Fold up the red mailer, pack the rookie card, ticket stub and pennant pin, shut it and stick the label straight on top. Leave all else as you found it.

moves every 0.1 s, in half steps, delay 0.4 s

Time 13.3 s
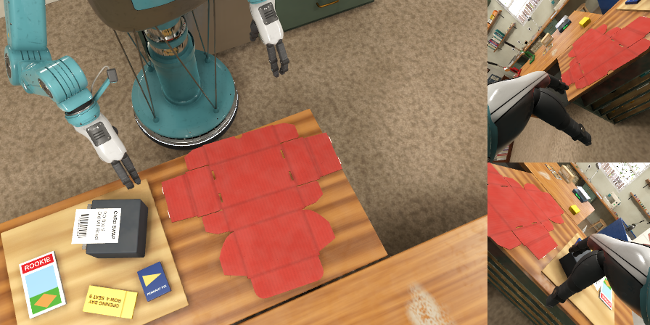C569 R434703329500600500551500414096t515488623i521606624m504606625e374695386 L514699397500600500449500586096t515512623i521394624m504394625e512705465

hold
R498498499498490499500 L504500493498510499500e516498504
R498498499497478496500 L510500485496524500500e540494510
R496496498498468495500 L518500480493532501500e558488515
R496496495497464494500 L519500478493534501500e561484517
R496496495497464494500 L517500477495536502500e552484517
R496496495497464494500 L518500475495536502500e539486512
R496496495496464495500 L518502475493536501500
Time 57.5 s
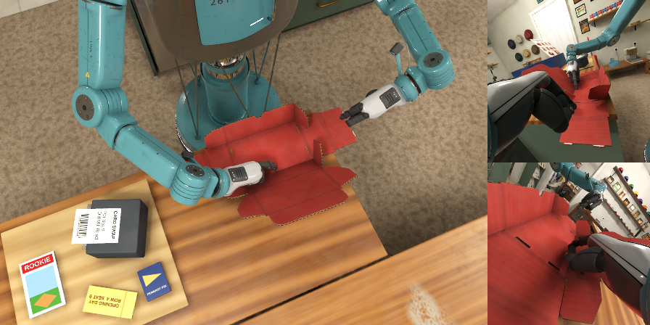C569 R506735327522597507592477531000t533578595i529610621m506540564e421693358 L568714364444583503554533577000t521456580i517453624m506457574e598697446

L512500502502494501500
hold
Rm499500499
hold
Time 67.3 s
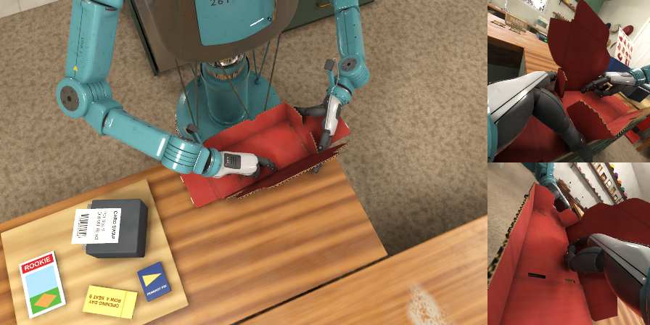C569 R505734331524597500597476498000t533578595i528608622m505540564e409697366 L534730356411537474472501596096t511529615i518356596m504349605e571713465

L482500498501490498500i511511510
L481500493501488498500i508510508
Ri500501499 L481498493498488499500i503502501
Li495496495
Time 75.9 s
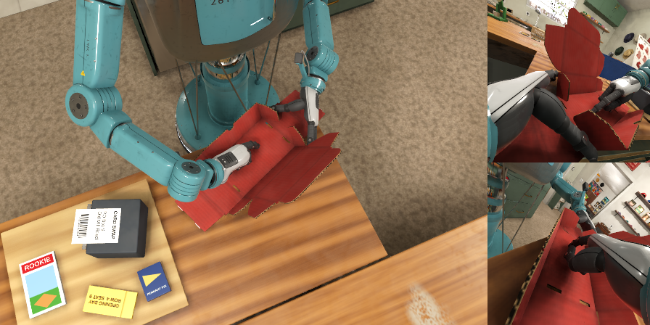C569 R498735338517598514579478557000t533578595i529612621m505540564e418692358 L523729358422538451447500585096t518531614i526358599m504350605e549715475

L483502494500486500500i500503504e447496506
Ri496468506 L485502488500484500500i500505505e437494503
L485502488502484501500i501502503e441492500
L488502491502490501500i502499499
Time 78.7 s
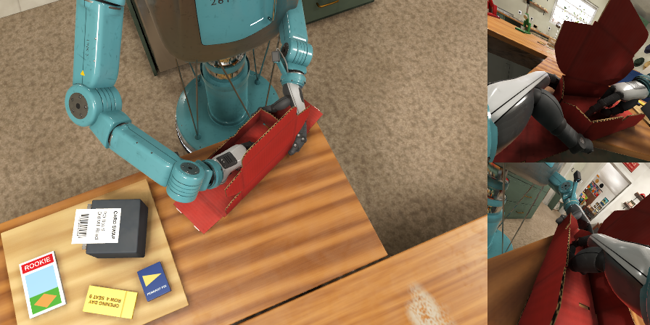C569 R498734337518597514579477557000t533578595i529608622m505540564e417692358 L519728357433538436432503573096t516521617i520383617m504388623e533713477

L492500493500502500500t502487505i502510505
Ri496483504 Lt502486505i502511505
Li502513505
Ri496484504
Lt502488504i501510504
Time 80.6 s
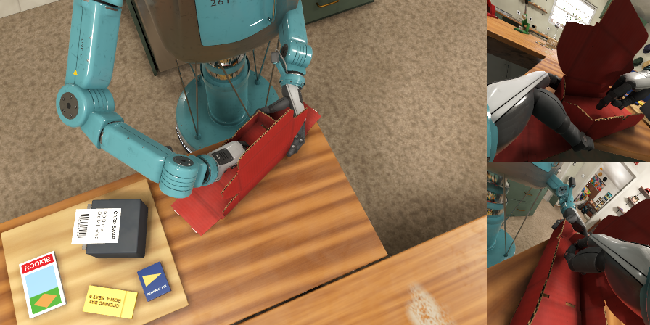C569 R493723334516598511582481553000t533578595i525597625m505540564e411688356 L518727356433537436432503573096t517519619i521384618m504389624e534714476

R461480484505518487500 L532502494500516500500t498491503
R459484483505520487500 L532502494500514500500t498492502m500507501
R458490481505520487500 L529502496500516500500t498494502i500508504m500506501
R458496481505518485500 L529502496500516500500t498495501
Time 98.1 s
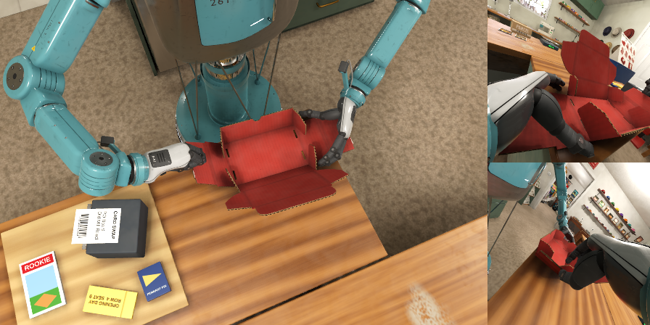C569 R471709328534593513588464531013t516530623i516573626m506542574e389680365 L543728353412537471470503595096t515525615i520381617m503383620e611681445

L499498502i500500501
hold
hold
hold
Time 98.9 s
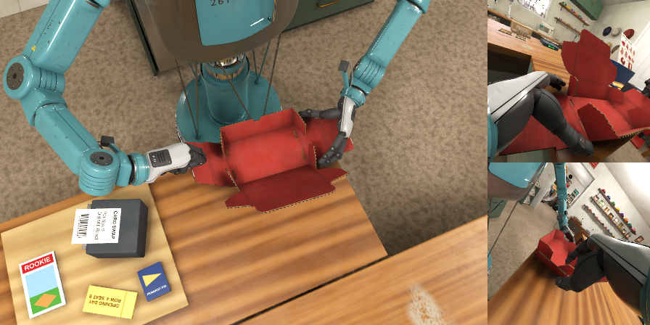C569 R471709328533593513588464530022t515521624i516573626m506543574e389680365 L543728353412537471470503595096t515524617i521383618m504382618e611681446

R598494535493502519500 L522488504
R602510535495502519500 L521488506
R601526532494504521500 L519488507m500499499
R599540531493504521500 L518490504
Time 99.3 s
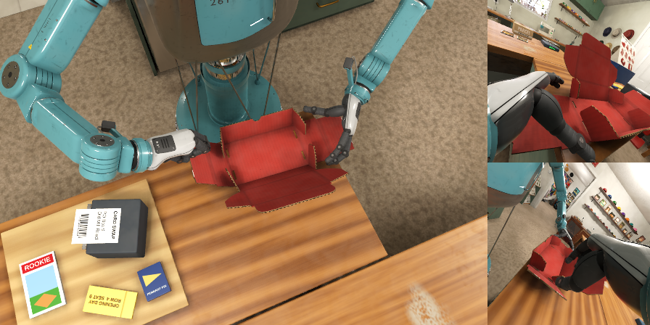C569 R479699333528595510590470531022t515521624i516573626m506543574e392677361 L547725355412537471470503595096t515535608i521373609m504373611e613677446

R592554529493502521500 L512492502
R582566525493502519500
R565576519493504519500
R550580516495504515500
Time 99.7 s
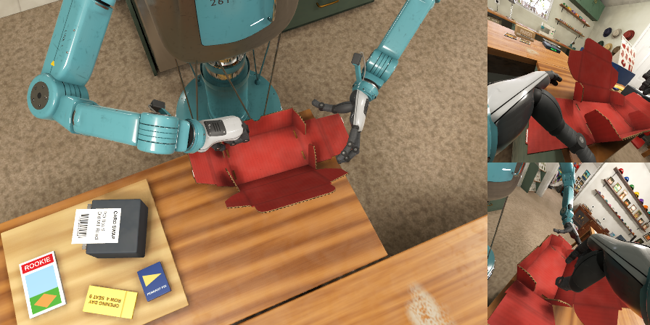C569 R499704340513599505594486530022t515521624i516573626m506543574e408681353 L551723356412537471470503595096t515536606i521370607m504369608e616672447

R531576509497502509500
R517566506
R506552502
R500536500
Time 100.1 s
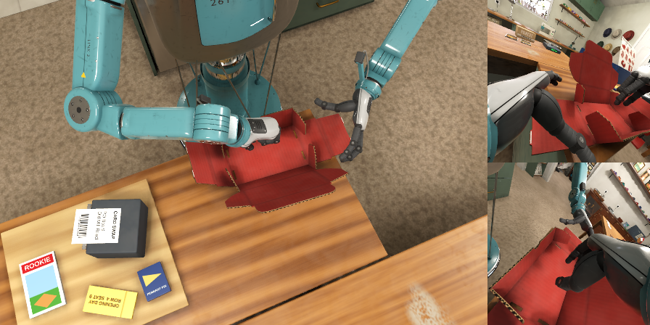C569 R513719345500600501596500528022t515521624i516573626m506543574e424686351 L552723356412537471470503595096t515536606i521370607m504369608e616671447

R498522499
R496524501i499501500
R494528500i499502500
R494530500
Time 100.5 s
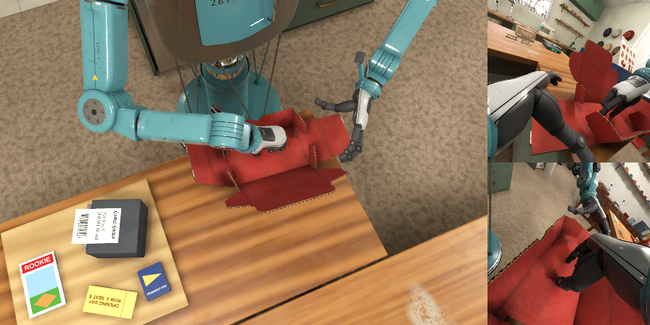C569 R516729346499600500596501528021t515521624i516571625m506543574e426690354 L552722356412537471470503595096t515536606i521370607m504369608e616671447

hold
R494530498i499503501
Rt501503500i500500501
Rt501507499i500496500m500500498
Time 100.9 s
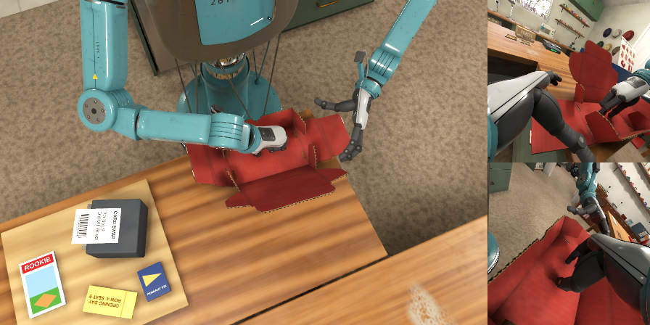C569 R516729346500600500596500528021t515520624i516571625m506543574e426690354 L552722356412537471470503595096t515536606i521370607m504369608e616671447

Rt501510499i500494499m500500497
Rt501509499i500495499m500500497
Rt501508499m500500497
Ri500497500m500500497
Rt500506499m500500497
Rm500500497 L502502494
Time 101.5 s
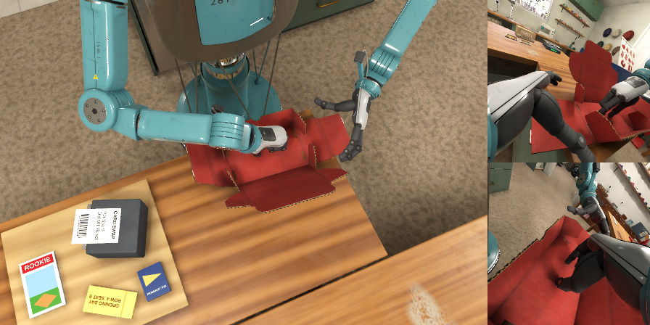C569 R516729346500600500596500528021t515520624i516570625m506543572e426690354 L552722356412537471470503595096t515536606i521370607m504369608e616671447

Ri500498500m500500497
Rm500501498
hold
hold
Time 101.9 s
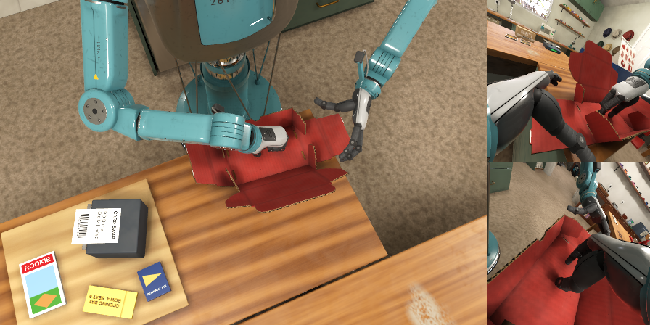C569 R516729346500600500596500528021t515520624i515569624m506543567e426690354 L552723356412537471470503595096t515536606i521370607m504369608e616671447

Rt500508499i500496500m500500499
Rm500500498 L498502493501500498500
Rt501509499 L497504484501500496500
Rm500501499 L496506475501498492500
Rt501507500 L494506468502498490500
Ri501498500 L493506466502498488500
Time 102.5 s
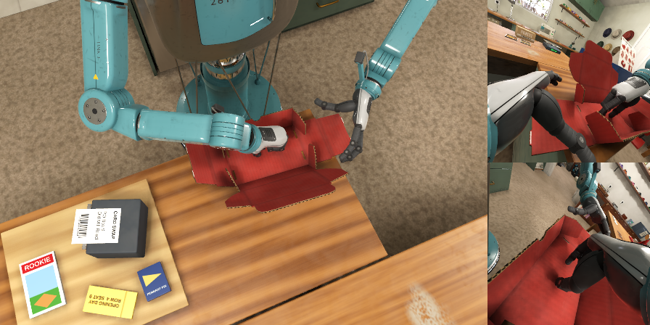C569 R516729346500600500596500528021t515520624i515569624m506544565e426690354 L552723356412538471470504595096t515536606i521370607m504369608e616671447

Rt500505500i500498500m500500501 L495506462504498489500
Rt500504500i500499500m500499502 L495508462506500489500e477538492
R492530499t500503500i500500501m500499503 L494506464506502489500e474544497
Rt500502500i500501501m500499503 L496504471507504492500e470550502
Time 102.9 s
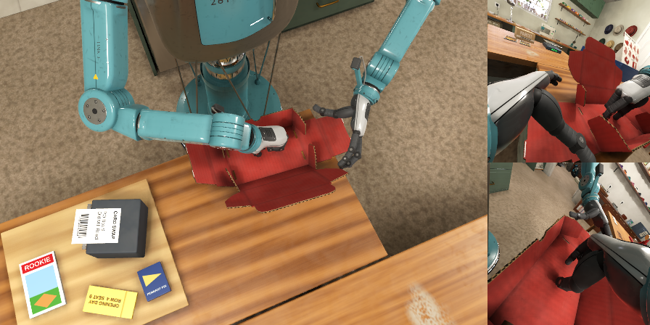C569 R516729346500600500596500528021t515521624i515569625m506545564e426690354 L550724350415544471470505595096t515536606i521370607m504369608e614675445

Rm500500504 L502504477508504495500e466550505
Ri500502500 L504504489510506497500e462550510
Rt500501500m500500503 L505502498508510501500e461550514
Rm500500502 L510500508506512506500e460548515
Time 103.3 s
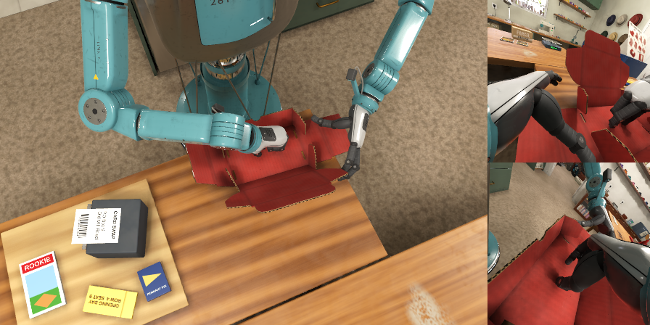C569 R516729346500600500596500528020t515521624i516569625m506544567e426690354 L549725343418551474471502596096t515536606i521370607m504369608e608684443

Rm500500502 L514498516503512510500e461544520
Rt500504500i500498501 L518498521500512511500e460540522
Rt500507499i500495500m500500497 L520498528498512512500e462536522
L521498531495512513500e466532524
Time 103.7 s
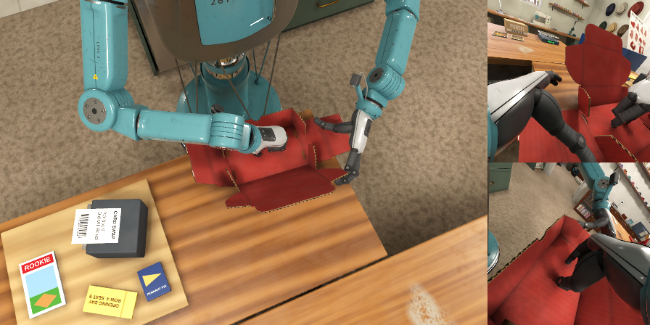C569 R516729346499600500596501528020t515522624i516570624m506544571e426690354 L550725344415551484479496598096t515536606i521370607m504369608e600694445

Rt500506500i500497500 L521498531493510512500e469526521
Rt500505500i500498500m500500497 L520498528494508511500e474520518
Rt500503500i500499500m500500498 L517498523495506509500e479516516
Rt500502500i500500501m500500501 L511500517497504508500e486512510
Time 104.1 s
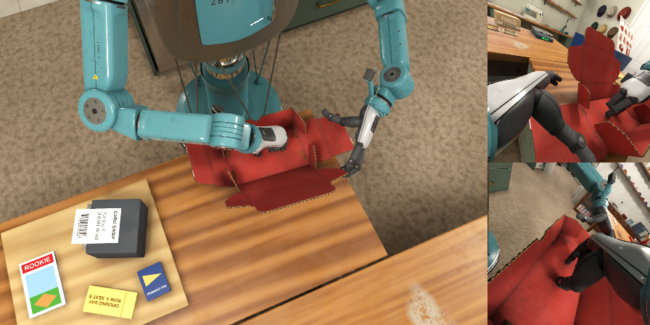C569 R516729346500600500596500528020t515522624i516569625m506544569e426690354 L554724351410543490488497599096t515536606i521370607m504369608e592702451

Ri500501501 L505502508499502504500e492506505
Rt500501500m500500503
Rm500500503
Ri500502500
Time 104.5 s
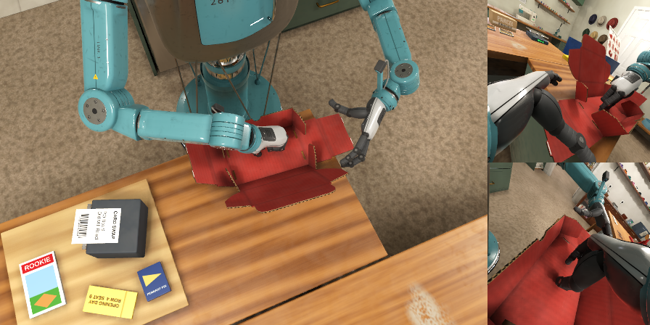C569 R516729346500600500596501528020t515522624i516569625m506544567e426690354 L557723356408538492491500600096t515536606i521370607m504369608e588706454

Rt500501500m500500502
Rm500500502 Lt501500500i501501501m500501502
Lt504498504i505495497m500504505
Rt500503500i500499501 Lm500504505
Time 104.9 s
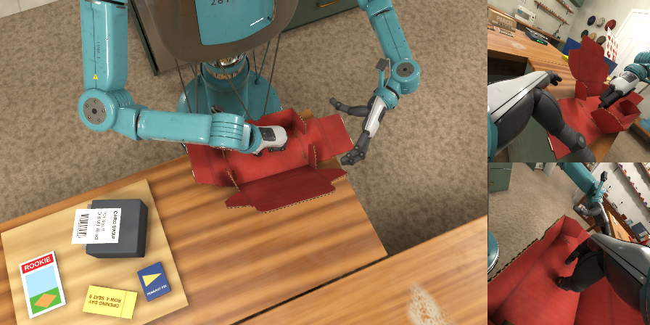C569 R516729346500600500596500528020t515522624i516570624m506544571e426690354 L557723356408537492492500600096t515536606i521370607m504369608e587706454

Rt500505499i500497500m500500497 Lt504498504i503495496m500504505
Rt500506499i500496500 Lt503499503i501496497m500501503
Rt500505500i500497500m500500497 Lt503499503m500499502
Ri500499500m500500497 Lt498498503m500497501
Rt500504500 Lt496499501i500498499m500496500
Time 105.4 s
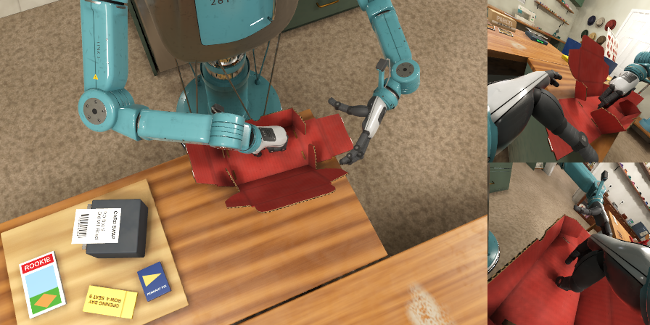C569 R516729346500600500596500528020t515522624i516569624m506544572e426690354 L557723356408537492492500600096t519534610i525365604m504373613e587706454

Rt500503500m500500499 Lt496503498i500498498m500496499
Rt500502500i500500501m500500501 Li500497498m500495499
Rm500500502 Li501498498m500495499
Rm500500502 Lm500496499
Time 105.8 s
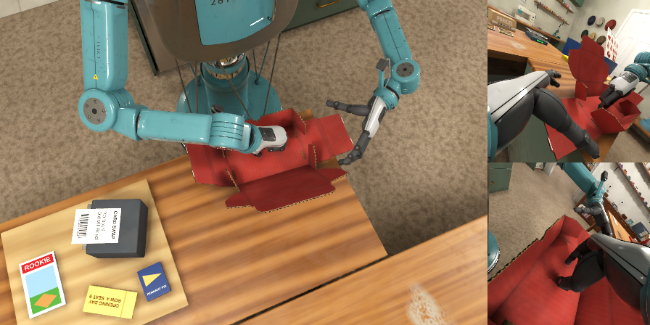C569 R516729346499600500596501528020t515522624i516570624m506544567e426690354 L557723356408537492492500600096t520525618i526362602m504370615e587706454

Rt500502500i500501501m500500502 Lm500495498
Rt500501500m500500502 Lm500495498
Ri499502500m500500502 L495506496m500495498
Rm500500502 L467524490m500496498
L442538483m500496497
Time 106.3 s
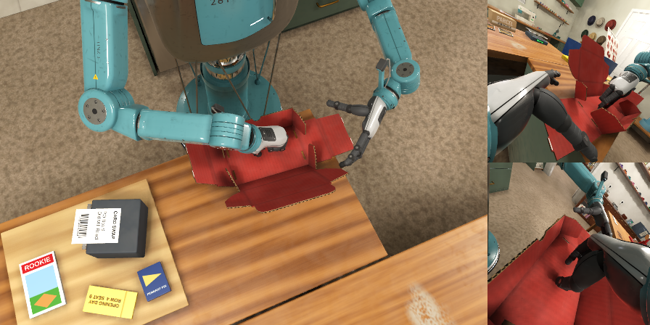C569 R516729346500600500596500528020t515522624i516569625m506544569e426690354 L557723356408537492492500600096t517530615i527359600m504364614e587706454

Ri500502501 L433532478m500495497
Rt500503500i500499501 L439518476
Rt500505500i500497501m500500498 L440508476500502500500m500497498
Ri500498500m500500497 L443504482500504500500m500496497
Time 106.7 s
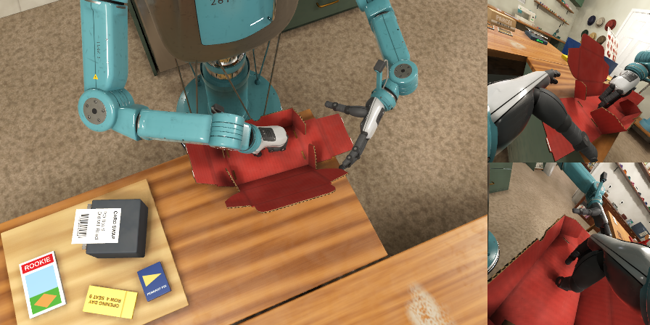C569 R516729346499600500596501528020t515522624i515570624m506543571e426690354 L552726355408537492492500600096t517530615i527359599m504358611e584708453

Rt500504500i500499500m500500497 L460502494501500498500
Rt500503500i500501500 L480500508
Rt500502500 L488502515500496500500i500500501
Rm500500501 L488504515500494500500i500502503
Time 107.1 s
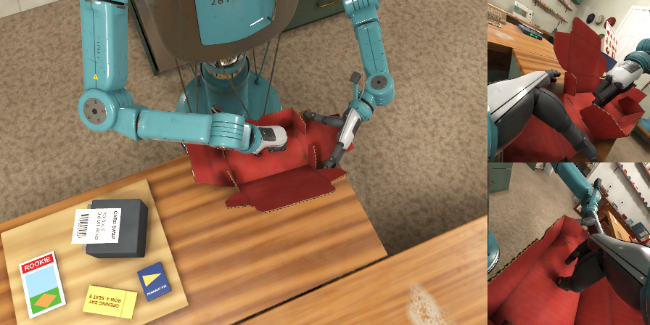C569 R516729346500600500596500528019t515521624i515569625m506543570e426690354 L538729350407537494493500600096t517530615i527359599m504352607e578710449

Rt500501500i500501501m500500502 L487504508502490501500i500504505
Ri500502501 L482504502502486501500i500507507
Rm500500502 L480504497502482501500i500504504
Rt500501500m500500502 L480504497500484500500i500502501
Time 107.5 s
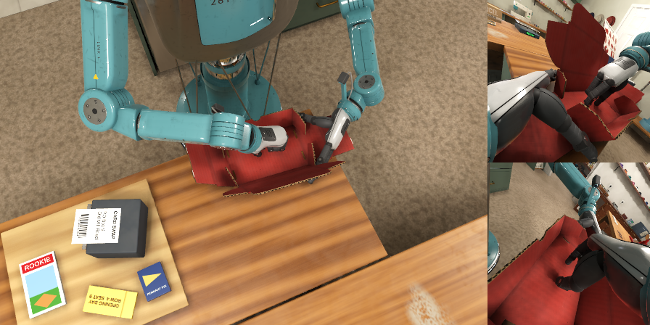C569 R516729346499600500596501528019t515522624i516569624m506543569e426690354 L535729352408538491490500600096t517530615i526356597m504349605e577711453

L484502498500492500500t500502499i500501501
Lt502501499i500500499
Rt500503500i499503501 L491504497i500498498
Ri499502501 Lt505500500i500497498
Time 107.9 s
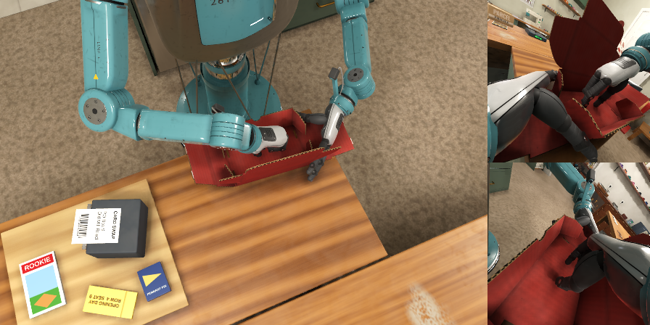C569 R516729346499600500596501528020t515521624i516569624m506543571e426690354 L533729352409537480479500598096t516531614i527360601m504349605e574713457

Rm500500499 Lt503498502i501499500
Lt498495504i501500501
Rt501503500i500503501
hold
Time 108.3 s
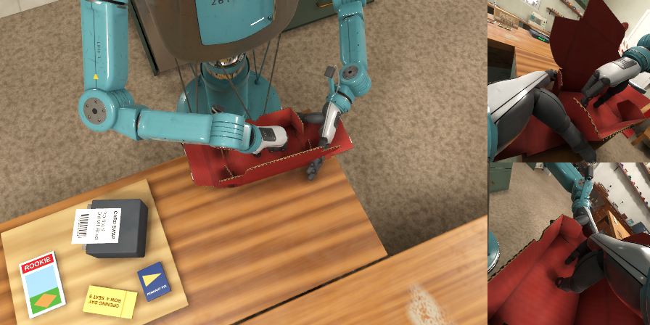C569 R516729346499600500596501528020t515520624i516568624m506543572e426690354 L532729352410537479478500597096t516533612i526359599m504349605e574713457

hold
Ri499504501m500500501
Rt500502500
Lt499504497i501499499
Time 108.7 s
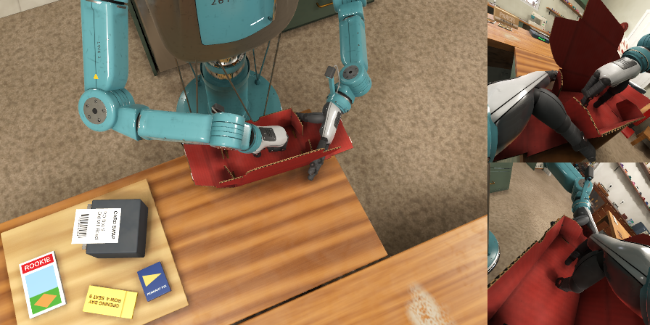C569 R516729346499600500596501528020t515520624i516567624m507543571e426690354 L532729352410537479478500597096t515527617i526357598m504349605e574713457

L489504494t500502499i500499499
Rm500500501 Lt500499501i500500501
L492502493498496499500t501498501i500500501m500499499
L493502491t501502499i500499499m500498498
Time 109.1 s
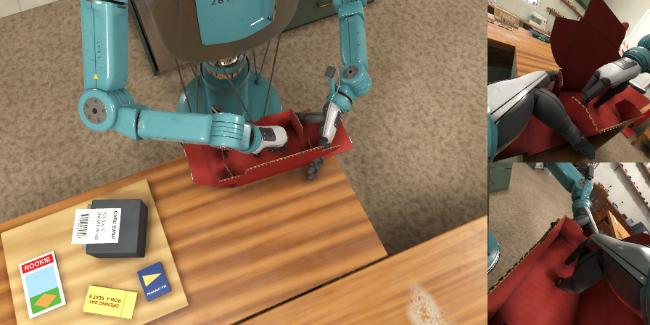C569 R516729346499600500596501528020t514520624i516567624m507543572e426690354 L532729352410537479477500597096t514528616i526357598m504349605e574713457

L493502489496496499500i501498497m500498497
L495500490t501502498i500500499m500500499
L495500490t501503497i498505505m500511506
L495500492t501499499i497513511m500522512
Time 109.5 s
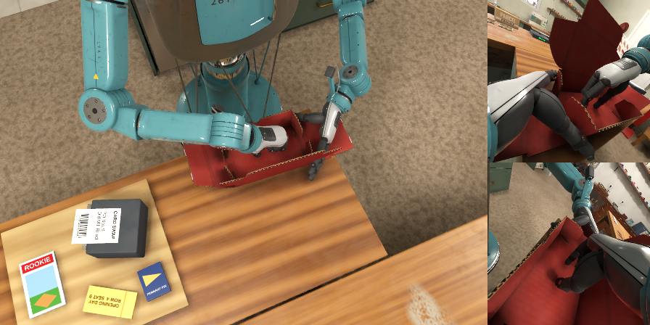C569 R516729346499600500596501528020t514520624i516567624m507543573e426690354 L532729352410537479477500597096t514529615i525356596m504349604e574713457

L495500492498498499500t502494501i497520513m500525512
L495500492496498499500t500495502i498527517m500527511
L495500492t501494503i499526516m500520508
L492502493
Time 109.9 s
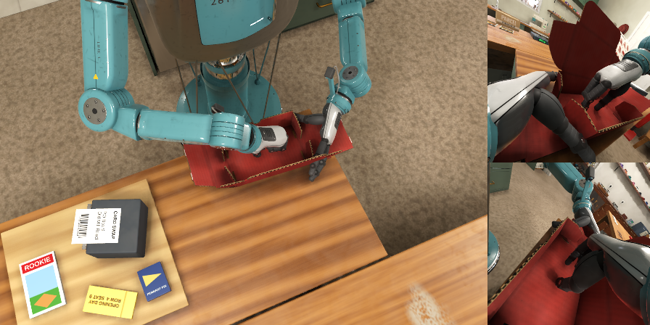C569 R516729346499600500596501528020t514520624i516568624m507543573e426690354 L532728350410537477476502597096t514533611i522360602m504359610e573713457

L487504495
L484504496i501509504m500502500
L482504498
L480504497t501500500
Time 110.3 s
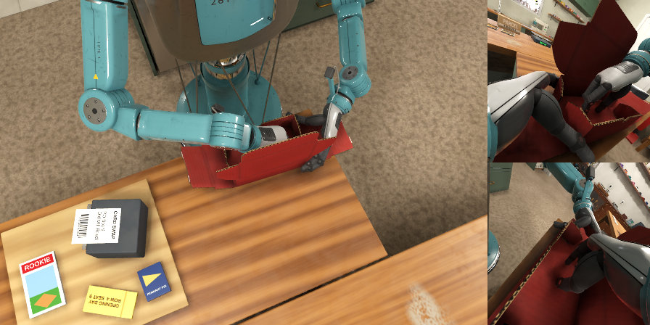C569 R516729346499600500596501528020t514520624i516567624m507543573e426690354 L533727349411537475475504597096t513533610i520384618m504387622e573713457

hold
L484506498t501501499
hold
hold
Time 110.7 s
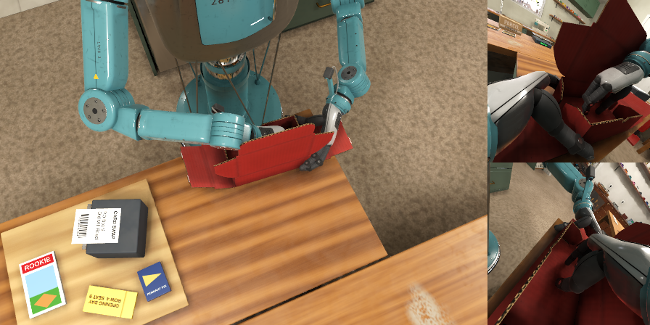C569 R516729346499600500596501528021t515518624i516566624m507543573e426690354 L532727349411537475474504596096t513528613i520385619m504389622e572713456

L485504499
hold
Lt502496503
hold
L485504499502500501500
L484504498502498501500t502498501i501509504
L484504498501498498500
L484504498501498498500
L484506498500496500500
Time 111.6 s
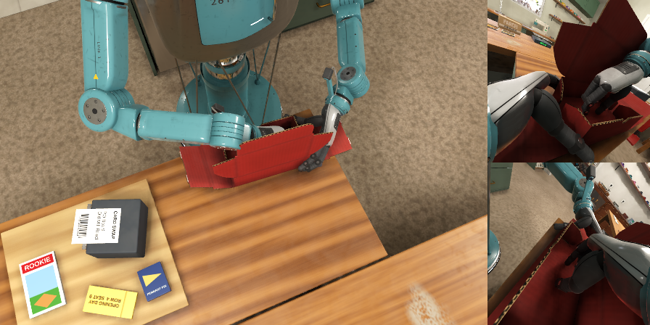C569 R516729346499600500596501528021t515518624i516566624m507543573e426690354 L532727349411537474474503596096t513530613i520385619m504389622e572713456

hold
L484504498500496500500t503496502i501508503
hold
hold
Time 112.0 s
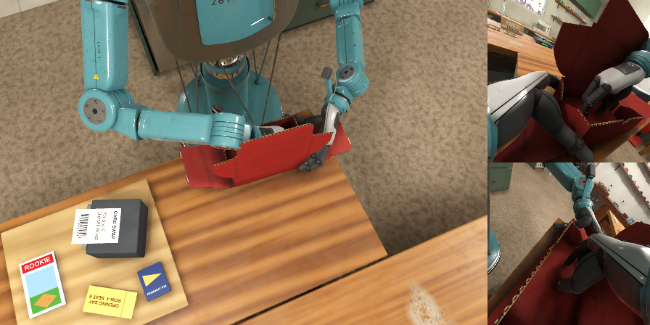C569 R516729346498600500596502528022t515517624i516565624m507543573e426690354 L532727349411537472472503596096t512533610i520386619m504389622e571713457

R496528501
R496522501t501506500 L490504498500500500500t503494505i500506503
R496516501 L492504499
R496510501 L494504500500500500500
R496496499 L496504501t501499500i500509504
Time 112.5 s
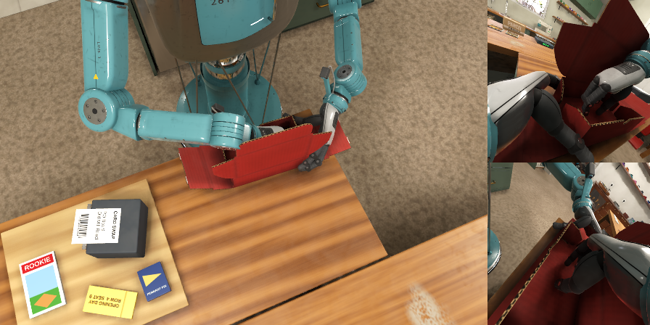C569 R516729346498600499596502528022t515517624i516564624m507543573e426690354 L531727349412537472471503596096t512534609i521387620m504389622e571714457

R489460496
R477422492501500498500t500501500i499505501m500500502
R459406485502500494500t500499500i500502500
R459428485503500492500
